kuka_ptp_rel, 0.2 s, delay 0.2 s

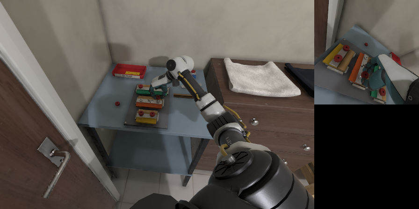R joints 26 46 87 68 -83 -38, 508 -437 77, 0 0 -100, 78 63 0, 18, tips 14 29 124, 23 62 125, 6 63 125, -10 43 56, -22 42 51. Torso joints 358. Base. Head -39 44. Camera 69 -58 611, 53 -45 -72, -63 -77 2

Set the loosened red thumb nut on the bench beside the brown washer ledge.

PTP_REL {A1 -0.45, A2 0.61, A3 0.54, A4 0.16, A5 0.51, A6 1.22}
GRIP(3.3)
